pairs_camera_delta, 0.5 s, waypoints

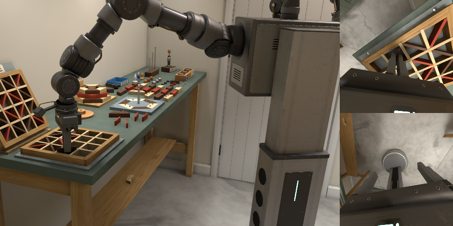R 489 -289 1644, -5 95 30, 98 -1 18, 110. L -331 111 1126, -6 95 30, -47 -29 83, 6. Base. Camera 505, 5 -95 -30

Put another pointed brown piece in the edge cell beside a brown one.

R: position x=+0 y=+0 z=+0 | L: position x=-1 y=+14 z=+4 rotation rx=+0.1 ry=+0.2 rz=-0.7 grip=-6 | base forward=+0 left=+0 turn_left=+0.0
